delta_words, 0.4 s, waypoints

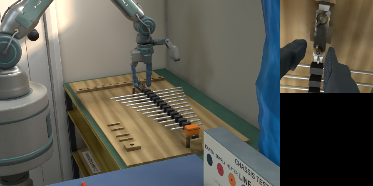R 1 612 1855, 0 100 0, 98 0 19, 37. Base. Camera 707, -2 33 94, 100 5 0

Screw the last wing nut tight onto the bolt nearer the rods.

R left 8 away 11 ccw 51 B500500500
